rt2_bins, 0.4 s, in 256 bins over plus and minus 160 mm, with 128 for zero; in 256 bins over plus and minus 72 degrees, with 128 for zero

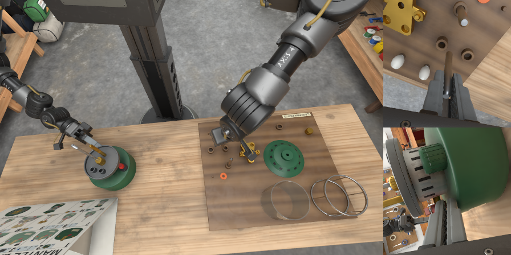R 474 -19 85, 35 89 -30, -11 -28 -95, 3. L 389 444 130, -18 -10 -98, 49 -87 0, 11. Base. Camera 651 413 735, -43 -13 -89, -17 98 -6

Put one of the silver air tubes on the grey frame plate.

0 128 128 128 128 128 128 239 155 63 173 128 128 129 255 128 128 128
